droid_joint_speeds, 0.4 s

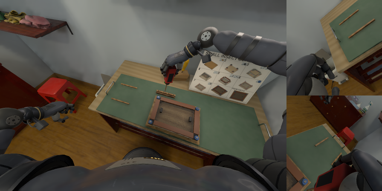R joints 100 49 -101 95 124 -58 -51, 528 -150 1077, 3 1 -100, 6 100 1, 36, tips 11 20 124, 22 69 125, 4 72 125, -12 63 120, -28 67 109. L joints -41 47 43 132 -112 69 171, 335 404 957, 0 0 -100, -96 30 0, 8, tips 17 -30 107, 18 -63 108, 6 -44 74, -10 -40 66, -21 -39 59. Torso joints 753. Base. Head 0 55. Camera 123 0 1453, 57 0 -82, 0 -100 0

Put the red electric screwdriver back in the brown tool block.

[0.05, 0.00, -0.09, -0.15, -0.25, 0.24, 0.58, 0.78, 0.003, -0.001, -0.002, 0.000, 0.000, 0.000, 0.000, 0.000, 0.000, 0.000, 0.000, 0.000, 0.000, 0.000, 0.000, 0.00, 0.00, 0.00, 0.00, 0.00, 0.00, 0.00, 0.92, 0.000, 0.000, 0.000, 0.000, 0.000, 0.000, 0.000, 0.000, 0.000, 0.000, 0.000, 0.000, 0.000, 0.000, 0.000, 0.000, 0.000, 0.000, 0.000, 0.00, 0.00]
